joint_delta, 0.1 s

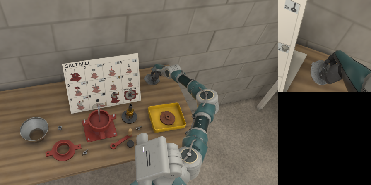R joints 80 64 -104 54 102 -26 23, 645 -542 844, 17 23 -96, 86 -50 4, 10, tips 16 29 124, 15 65 126, 6 45 63, -10 43 56, -22 42 51. Torso joints 676. Base. Camera -87 302 2153, 42 -43 -80, -61 -78 10

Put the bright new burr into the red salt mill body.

R542522502533462462529490t505538482i508460479m500500500r500500500l501499500 B500500500
